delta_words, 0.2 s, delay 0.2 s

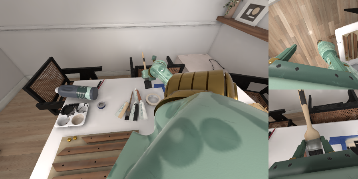R 90 478 607, -17 73 66, 97 1 25, 50. L -482 181 -313, 0 100 0, 47 0 88, 110. Base. Head -62 45. Camera 1363, 0 71 70, 100 0 0

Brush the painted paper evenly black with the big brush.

R left 93 up 6 near 38 tipaway 1 ccw 4 tipleft 1 close 10 L right 0 tipaway 0 B500500500 E500500
